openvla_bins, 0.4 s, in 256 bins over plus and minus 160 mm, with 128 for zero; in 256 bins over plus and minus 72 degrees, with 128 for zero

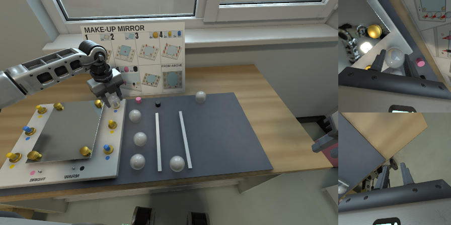R 404 96 374, 0 62 79, 93 29 -23, 30. L -226 -48 600, 0 62 79, 72 -55 43, 45. Base. Head 5 52. Camera 510, 0 -62 -79

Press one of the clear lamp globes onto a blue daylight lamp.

128 128 128 128 128 128 70 128 128 126 128 128 128 82 128 128 128 128 128
